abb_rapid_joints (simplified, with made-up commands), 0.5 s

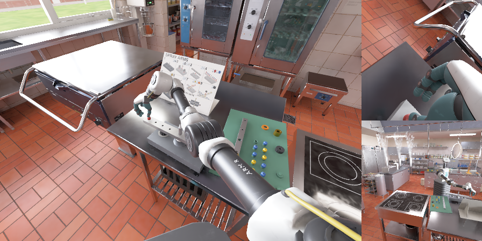R joints 63 -2 33 -151 74 125, 671 -19 120, 0 0 -100, 59 81 0, 24, tips 15 27 125, 24 66 125, 6 67 125, -10 40 66, -22 39 60. Torso joints 435. Base. Head -17 44. Camera 73 -26 622, 69 -21 -69, -29 -96 0
MoveAbsJ [63.2,-1.7,33.1,-151.2,73.6,124.8], v10, fine, tool0;
g_MoveTo 24.0;
Set_thumb [14.9,27.4,124.6];
Set_index [23.9,66.2,125.1];
Set_middle [6.0,66.7,125.4];
Set_ring [-9.8,40.2,65.6];
Set_little [-21.6,38.8,59.8];
Set_torso [434.7];
Set_base [0.0,0.0,0.0];
Set_head [-17.1,43.5];

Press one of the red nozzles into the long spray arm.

MoveAbsJ [63.6,-1.8,28.3,-150.5,69.8,122.7], v40, fine, tool0;
g_MoveTo 24.2;
Set_thumb [15.0,27.3,124.7];
Set_index [24.6,66.5,125.2];
Set_middle [5.9,66.7,125.3];
Set_ring [-9.8,40.3,65.3];
Set_little [-21.6,39.3,59.7];
